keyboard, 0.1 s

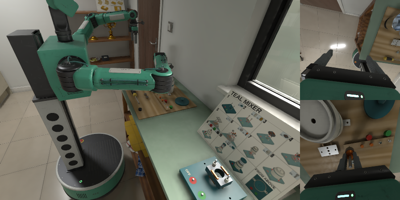R 74 540 978, 0 100 -1, 35 -1 -94, 20. L -138 334 1443, 0 100 0, 35 0 -94, 110. Base. Camera 647, 1 57 82, 100 -3 0

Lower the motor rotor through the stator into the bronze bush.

R> d5 r9 s12 x6
